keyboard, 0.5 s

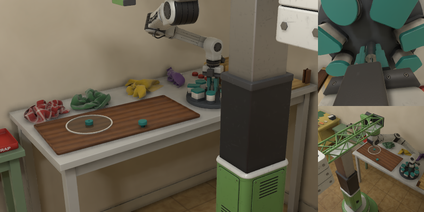R 253 752 2132, 0 100 0, -89 0 46, 25. Base. Camera 810, -1 37 93, 100 3 0

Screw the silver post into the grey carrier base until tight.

> z15
